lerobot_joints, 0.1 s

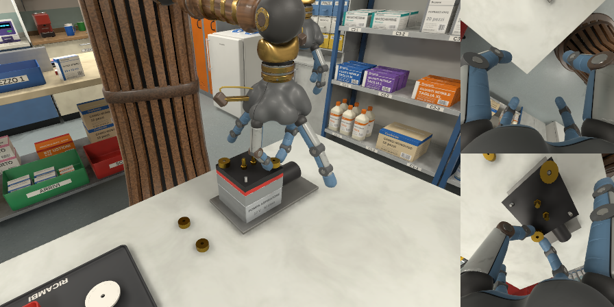R joints -80 51 73 62 -49 -85 -101, 554 282 138, 0 0 -100, -54 84 0, 20, tips 0 -20 178, 132 0 169, -1 20 178, -132 0 168. L joints -41 -54 52 138 40 -96 123, 256 459 201, 0 0 -100, 40 -92 0, 137, tips 0 78 179, 78 0 179, 0 -78 179, -77 0 179. Torso joints 600. Camera 1040 97 472, -84 15 -52, 21 98 -5
{"right_j1.pos": -79.6, "right_j2.pos": 51.2, "right_j3.pos": 73.2, "right_j4.pos": 62.4, "right_j5.pos": -48.5, "right_j6.pos": -84.9, "right_j7.pos": -101.3, "right_grip.pos": 10, "right_thumb_x.pos": 0.0, "right_thumb_y.pos": -19.6, "right_thumb_z.pos": 178.1, "right_index_x.pos": 131.5, "right_index_y.pos": 0.0, "right_index_z.pos": 169.1, "right_middle_x.pos": -0.7, "right_middle_y.pos": 19.8, "right_middle_z.pos": 178.3, "right_ring_x.pos": -132.5, "right_ring_y.pos": 0.1, "right_ring_z.pos": 167.9, "left_j1.pos": -41.5, "left_j2.pos": -54.1, "left_j3.pos": 52.1, "left_j4.pos": 138.1, "left_j5.pos": 39.6, "left_j6.pos": -95.8, "left_j7.pos": 122.8, "left_grip.pos": 70, "left_thumb_x.pos": 0.0, "left_thumb_y.pos": 78.4, "left_thumb_z.pos": 179.2, "left_index_x.pos": 77.7, "left_index_y.pos": 0.0, "left_index_z.pos": 178.9, "left_middle_x.pos": 0.0, "left_middle_y.pos": -77.8, "left_middle_z.pos": 178.9, "left_ring_x.pos": -77.2, "left_ring_y.pos": 0.0, "left_ring_z.pos": 178.9, "t1.pos": 599.9}

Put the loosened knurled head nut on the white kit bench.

{"right_j1.pos": -79.6, "right_j2.pos": 50.5, "right_j3.pos": 71.9, "right_j4.pos": 63.0, "right_j5.pos": -47.2, "right_j6.pos": -85.4, "right_j7.pos": -107.4, "right_grip.pos": 3, "right_thumb_x.pos": 0.0, "right_thumb_y.pos": -10.8, "right_thumb_z.pos": 173.4, "right_index_x.pos": 125.6, "right_index_y.pos": 0.0, "right_index_z.pos": 173.1, "right_middle_x.pos": 0.3, "right_middle_y.pos": 5.8, "right_middle_z.pos": 171.3, "right_ring_x.pos": -124.5, "right_ring_y.pos": 0.1, "right_ring_z.pos": 172.9, "left_j1.pos": -41.5, "left_j2.pos": -54.1, "left_j3.pos": 52.1, "left_j4.pos": 138.1, "left_j5.pos": 39.6, "left_j6.pos": -95.8, "left_j7.pos": 122.8, "left_grip.pos": 70, "left_thumb_x.pos": 0.0, "left_thumb_y.pos": 79.1, "left_thumb_z.pos": 179.2, "left_index_x.pos": 78.1, "left_index_y.pos": 0.0, "left_index_z.pos": 178.8, "left_middle_x.pos": 0.0, "left_middle_y.pos": -78.2, "left_middle_z.pos": 178.9, "left_ring_x.pos": -77.3, "left_ring_y.pos": 0.0, "left_ring_z.pos": 178.9, "t1.pos": 600.0}
